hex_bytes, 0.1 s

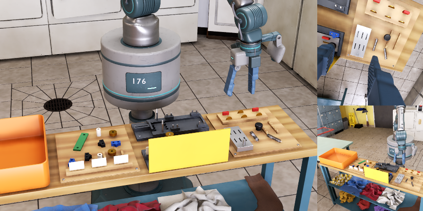R 300 721 1413, 8 100 2, 96 -8 25, 66. Base. Camera 1725, 0 48 87, 100 0 0

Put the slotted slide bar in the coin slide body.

7FF7F4878800800800444800800800
